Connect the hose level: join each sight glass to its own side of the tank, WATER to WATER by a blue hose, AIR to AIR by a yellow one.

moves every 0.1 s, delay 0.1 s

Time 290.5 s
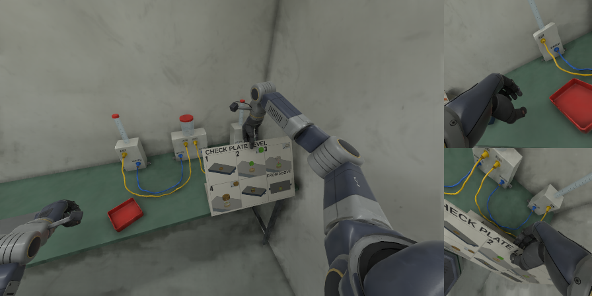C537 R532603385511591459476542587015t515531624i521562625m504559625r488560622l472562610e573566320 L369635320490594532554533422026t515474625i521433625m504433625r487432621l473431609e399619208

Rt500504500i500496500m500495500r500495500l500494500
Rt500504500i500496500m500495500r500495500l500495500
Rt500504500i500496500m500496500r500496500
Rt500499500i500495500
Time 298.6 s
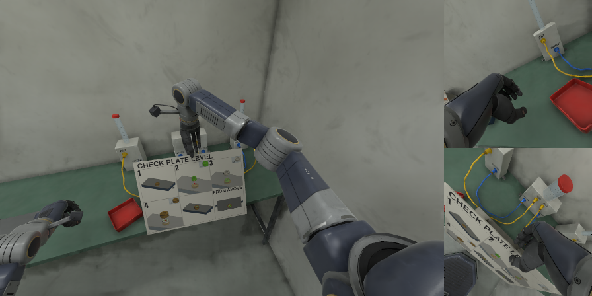C537 R471596363516590461465543583026t515526624i521567625m504567625r487568621l472570609e537561324 L369635320490594532554533422026t515474625i521433625m504433625r487432621l473431609e399619208

R509482477
R508486481500501500500
R505491488
R503495494
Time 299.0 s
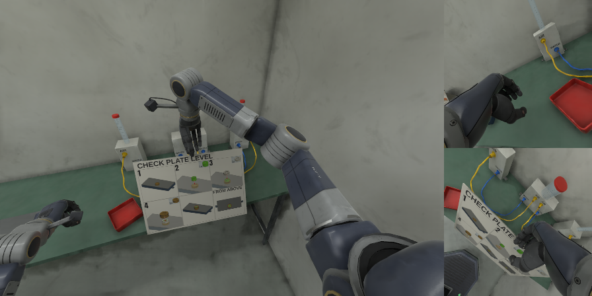C537 R473587354516591461465542584026t515526624i521567625m504567625r487568621l472570609e542559324 L369635320490594532554533422026t515474625i521433625m504433625r487432621l473431609e399619208

hold
R501500499
hold
hold
hold
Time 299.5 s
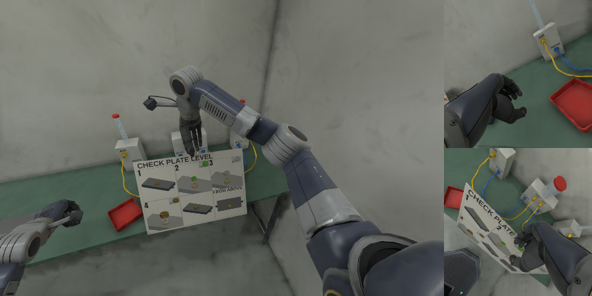C537 R474586353516591461465542584026t515526624i521567625m504567625r487568621l472570609e542559324 L369635320490594532554533422026t515474625i521433625m504433625r487432621l473431609e399619208

hold
R502500499
hold
R502499499
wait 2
R499503504i500501500m500501500r500501500l500501500e497496500
R497507510t500497500i500503500m500503500r500503500l500503500
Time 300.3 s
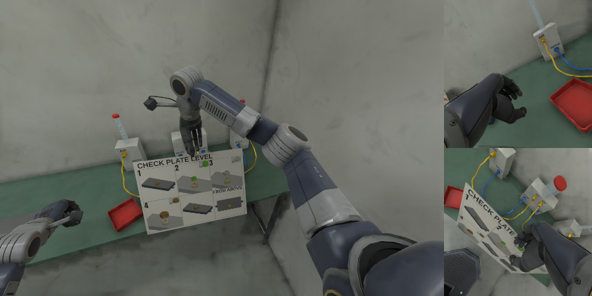C537 R474586353516591461465542584026t515526624i521567625m504567625r487568621l472570609e542559324 L369635320490594532554533422026t515474625i521433625m504433625r487432621l473431609e399619208

R494511517
R493516522t500497500i500503500m500503500r500503500l500503500
R494518519
R497519511
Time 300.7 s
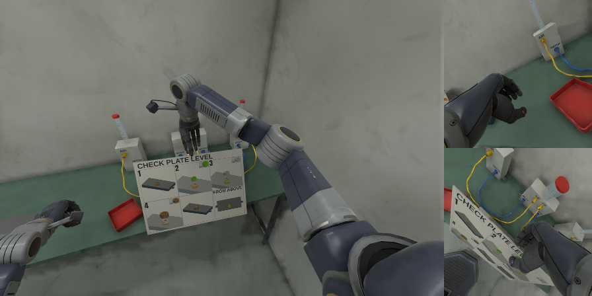C537 R471591360516590461465543584032t515523624i521570625m504570625r487571622l472573609e538559324 L369635320490594532554533422026t515474625i521433625m504433625r487432621l473431609e399619208

R501519501
R504518494
R504513493
R503509495
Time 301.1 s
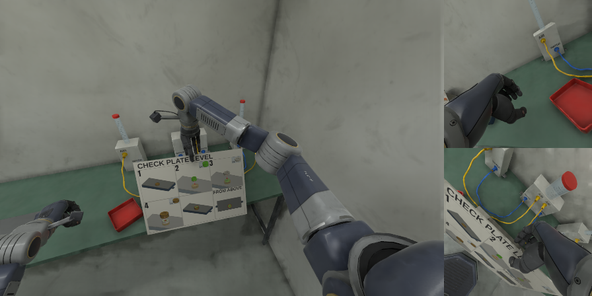C537 R470601362516591461465542584033t515523624i521571625m504571625r487572622l472574609e538564324 L369635320490594532554533422026t515474625i521433625m504433625r487432621l473431609e399619208

hold
hold
R501499499t500504500i500496500m500496500r500496500l500496500
Rt500505500r500495500l500495500
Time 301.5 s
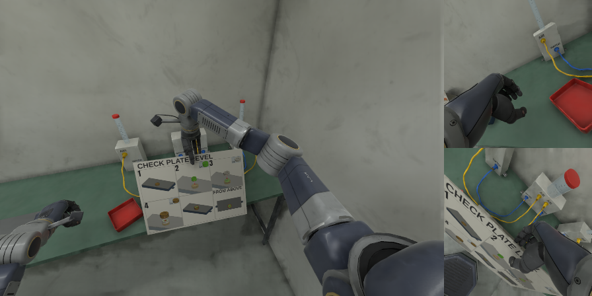C537 R471603361516591461465542584033t515523624i521571625m504571625r487572622l472574609e539566324 L369635320490594532554533422026t515474625i521433625m504433625r487432621l473431609e399619208

Rt500505500i500495500m500496500r500495500l500495500
Rt500504500i500495500m500496500r500495500l500495500
Rt500504500i500495500m500496500r500495500l500495500
Ri500495500m500496500r500495500l500495500
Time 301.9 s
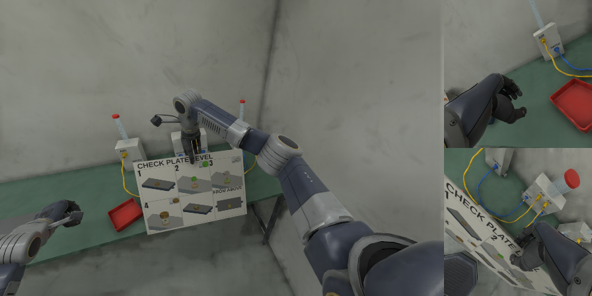C537 R471603361516591461465542584021t515529624i521565625m504565625r487565622l472567609e539566324 L369635320490594532554533422026t515474625i521433625m504433625r487432621l473431609e399619208

Rt500503500i500495500m500496500r500495500l500495500
Rt500504500i500495500m500496500r500495500l500495500
Ri500495500m500495500r500495500l500494500
Rt500504500i500495500m500495500r500495500l500494500
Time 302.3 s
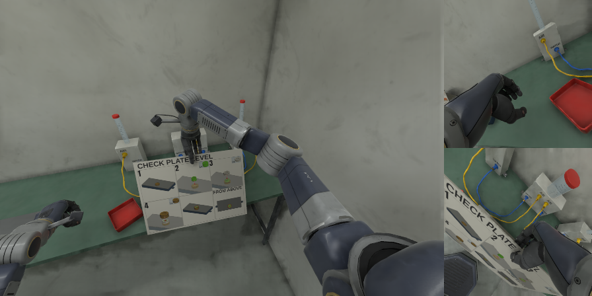C537 R471603361516591461465542584011t515533624i521558625m504560625r487559622l472560609e539566324 L369635320490594532554533422026t515474625i521433625m504433625r487432621l473431609e399619208

Rt499504500i500495500m500495500r500495500l500494500
Rt499504500i500494500m500495500r500495500
Rt500499500m500495500
R502500499t501507498i500495498m500499499r500495500l500496500
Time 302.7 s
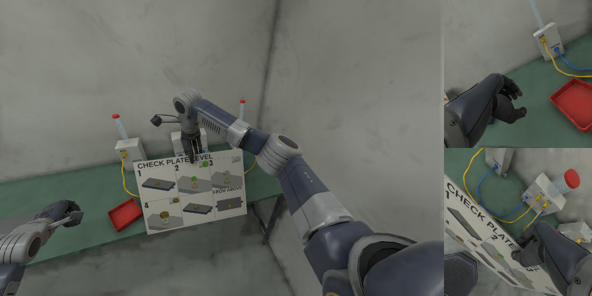C537 R471603361516591461465542584002t515536625i521553626m504554625r487552622l472554609e539566324 L369635320490594532554533422026t515474625i521433625m504433625r487432621l473431609e399619208

Rt503523490i499488494m500497497l500497500
Rt505537481i498482490m500493495
Rt505537479i498478488m500492496r501495498
R501499499t504535480i497477488r502493497
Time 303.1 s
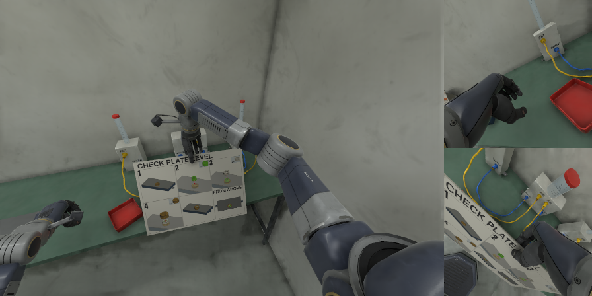C537 R471603361516591461465542584000t516540623i522553626m504552623r487550622l472551609e539566324 L369635320490594532554533422026t515474625i521433625m504433625r487432621l473431609e399619208

Ri498476488m501492496l500499500
hold
Rr502493496
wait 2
R502498496
R503497492
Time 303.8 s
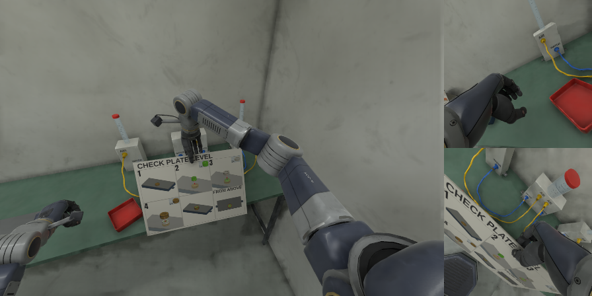C537 R471603361516591461465542584000t516540623i520552626m504551624r488549622l472550609e539566324 L369635320490594532554533422026t515474625i521433625m504433625r487432621l473431609e399619208

R504495488
R505492484e507497501
R505490486
R504488490500499500500
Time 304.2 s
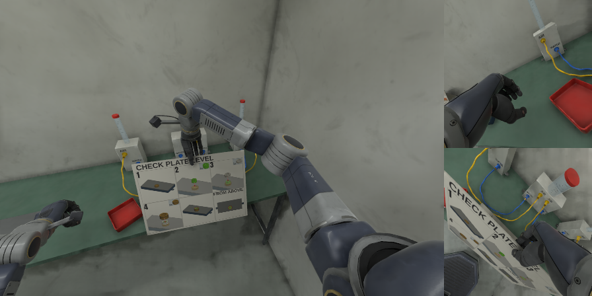C537 R472600355516591461465542584000t516540623i520553626m504551623r488548621l472550609e543566324 L369635320490594532554533422026t515474625i521433625m504433625r487432621l473431609e399619208

R503491493500496500500t503534481m501492496r500495497
R504496495500494499500
R504500495499493499500
R504502496499494500500
